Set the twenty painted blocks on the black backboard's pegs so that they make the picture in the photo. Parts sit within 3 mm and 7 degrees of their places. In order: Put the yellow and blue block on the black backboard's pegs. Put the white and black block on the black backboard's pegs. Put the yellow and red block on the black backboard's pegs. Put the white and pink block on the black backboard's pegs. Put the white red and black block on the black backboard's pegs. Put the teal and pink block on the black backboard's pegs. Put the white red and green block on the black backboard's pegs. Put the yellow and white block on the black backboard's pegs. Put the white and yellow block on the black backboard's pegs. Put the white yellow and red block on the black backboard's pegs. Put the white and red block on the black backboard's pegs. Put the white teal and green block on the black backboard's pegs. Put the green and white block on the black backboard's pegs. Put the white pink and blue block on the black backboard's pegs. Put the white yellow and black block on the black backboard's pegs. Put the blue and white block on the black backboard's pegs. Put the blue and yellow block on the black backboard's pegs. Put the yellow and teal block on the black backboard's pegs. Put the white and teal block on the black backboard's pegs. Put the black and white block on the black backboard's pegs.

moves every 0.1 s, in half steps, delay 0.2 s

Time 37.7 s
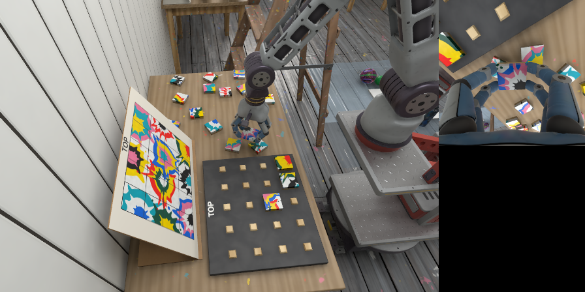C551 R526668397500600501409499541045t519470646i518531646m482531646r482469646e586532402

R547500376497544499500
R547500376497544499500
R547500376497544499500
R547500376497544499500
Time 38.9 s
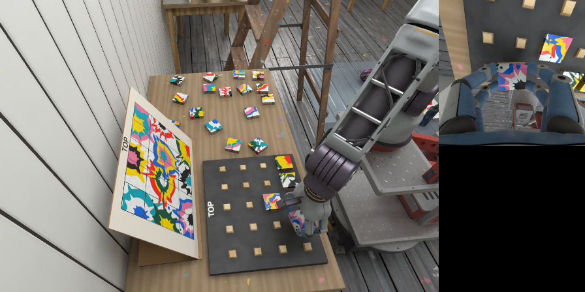C551 R554669321500600501477499597045t519470646i518531646m482531646r482469646e598533366

R513502463499514498500
R506502483
hold
R500500500498500501500
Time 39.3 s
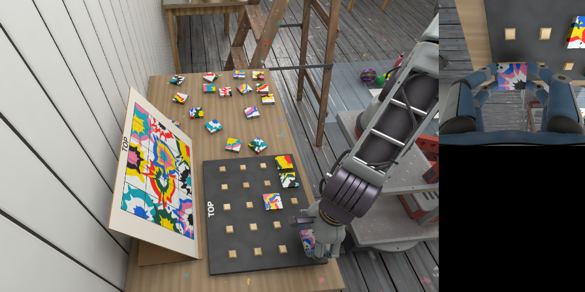C551 R558669310500600500490500600045t519470646i518531646m482531646r482469646e600536359

hold
hold
hold
hold
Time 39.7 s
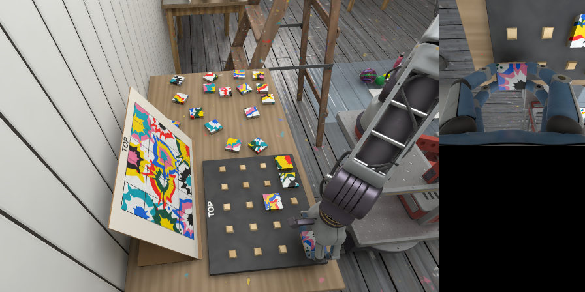C551 R559670310500600500491500600045t519470646i518531646m482531646r482469646e600536359

R500508500
R498518501
R498528501
R496530501
R498528501
R498522501
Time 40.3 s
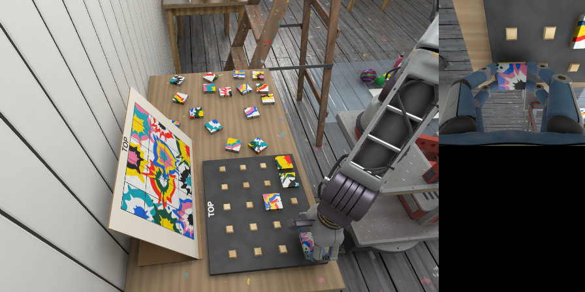C551 R558673310500600500491500600045t519470646i518531646m482531646r482469646e598538358

R500516500
R500512500
R500508500
R500504500
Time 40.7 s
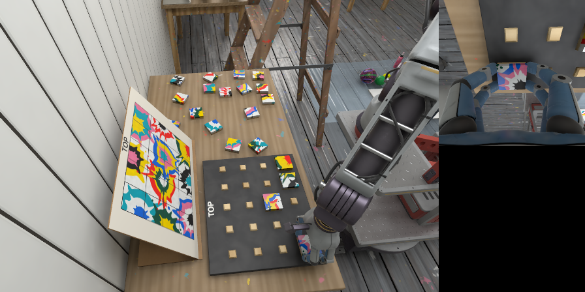C551 R558678310500600500491500600045t519470646i518531646m482531646r482469646e596540355

R500502500
hold
hold
R500502500t500505499i500493498m500493498r500507498
Rt500499500i500499500m500499500r500501500
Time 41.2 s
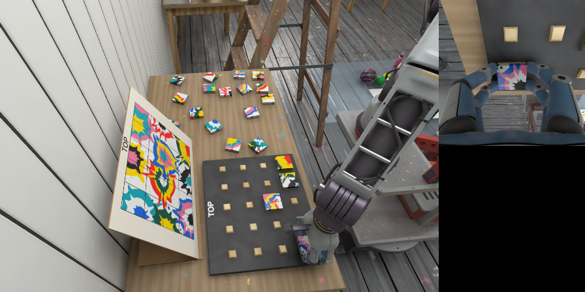C551 R558679310500600500491500600045t519470646i518531646m482531646r482469646e596540355

Ri500501500m500501500r500499500
R500498500
R500496500t500499500i500501500m500501500r500499500
R500494500i500501500m500501500
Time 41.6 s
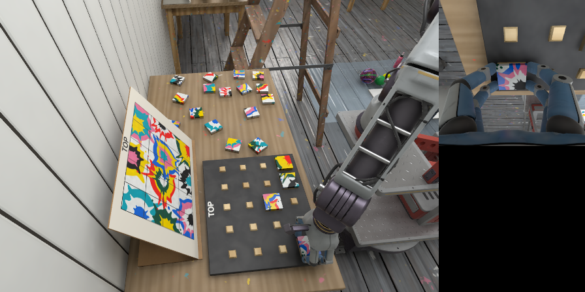C551 R558679310500600500491500600048t519468646i518532647m482532646r482468646e596541354

R500486500t500495500i500505500m500505500r500495500
R500476500t500495500i500505500m500505500r500495500
R498468505
R495468515
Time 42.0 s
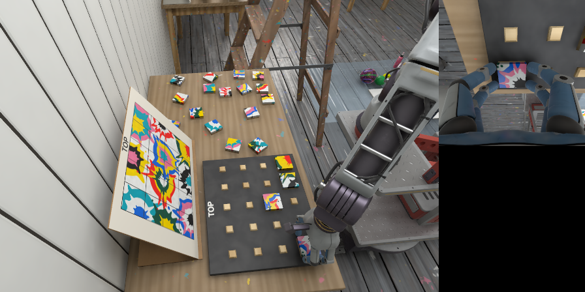C551 R558677310500600500491500600054t519465646i518535647m482535646r482465646e596540355

R488472535
R482476557m500501500
R473482584
R465486607
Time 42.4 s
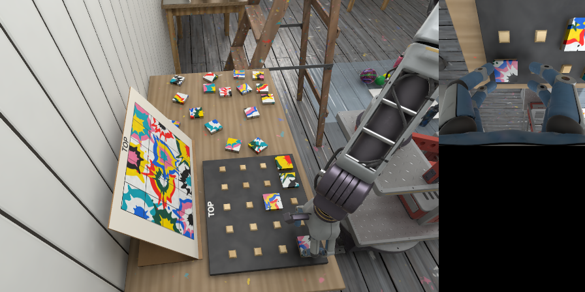C551 R556671315500600499491501600059t519462646i518537647m482537646r482463646e598536360

R460492621503500501500
R458496627
R459500628
R459500628
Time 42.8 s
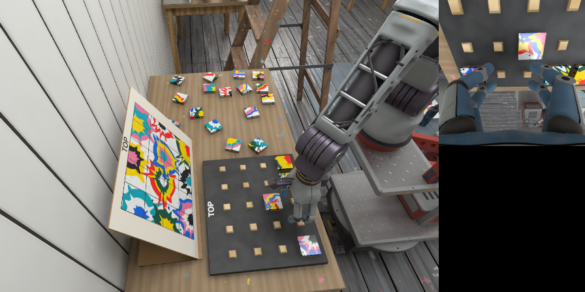C551 R549668337500600500491500600059t519462646i518538647m482538646r482462646e597532372

R459500628
R457500629
R457500629503498501500
R457500629
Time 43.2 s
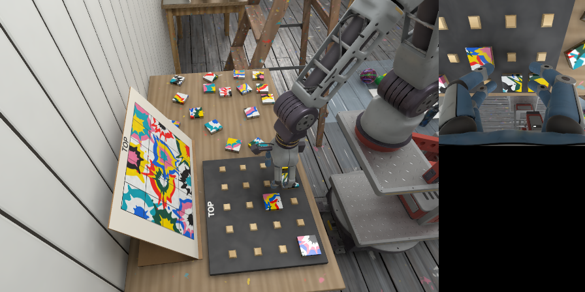C551 R541668363500600499491501600059t519462646i518538647m482538646r482462646e595530384

R457500629
R456500627
R456500627
R457500629
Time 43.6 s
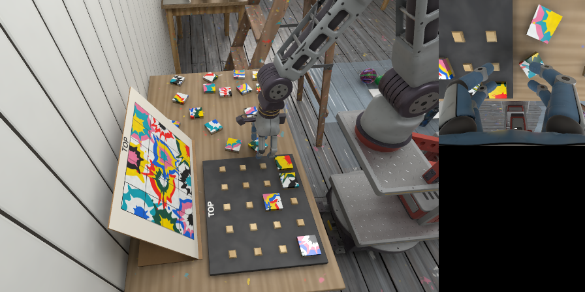C551 R533668390500600499490501599059t519462646i518538647m482538646r482462646e591530396

R457500629
R457500629
R457500629503498501500
R457500629
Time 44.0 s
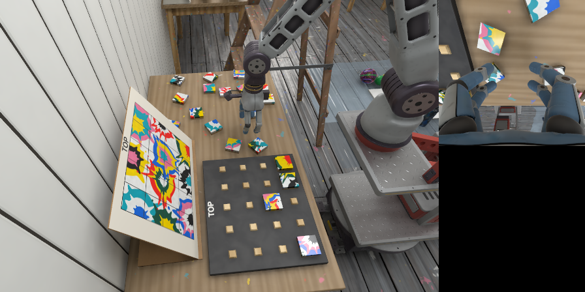C551 R524668416500600499490501599059t519462646i518538647m482538646r482462646e586532408

R456500627
R456500627
R459504624
R461508619
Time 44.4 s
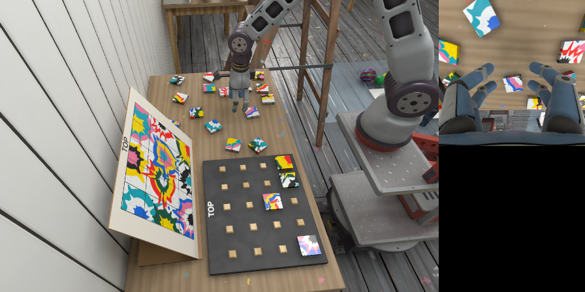C551 R515668442500600499489500599059t519462646i518538647m482538646r482462646e580537421

R466510604
R472510586
R481510559
R487508537
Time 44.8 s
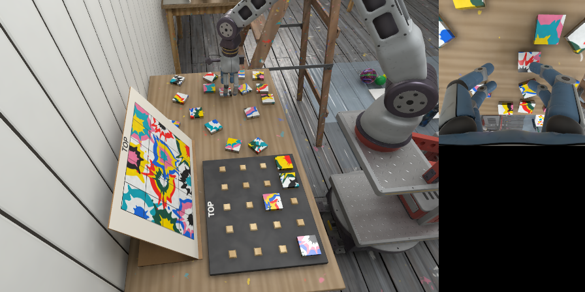C551 R508670465500600499489501599059t519462646i518538647m482538646r482462646e574545433

R494502517
R497502508500498500500
hold
hold
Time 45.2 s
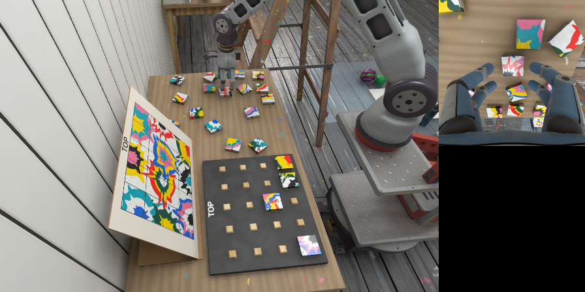C551 R506671473500600500489500599059t519462646i518538647m482538646r482462646e572549438

hold
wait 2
R500512500
R500528500
R500542500
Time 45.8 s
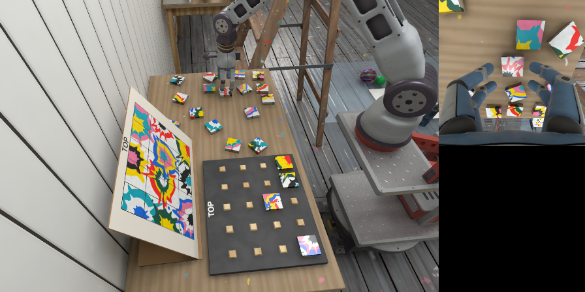C551 R505671473500600500488500599059t519462646i518538647m482538646r482462646e572549438

R498544501
R498540501
R500530500
R500520500
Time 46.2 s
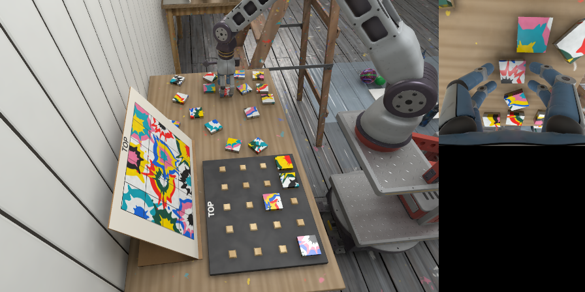C551 R505679473500600500488500599059t519462646i518538647m482538646r482462646e569552440

R500510500
hold
R500500500
hold
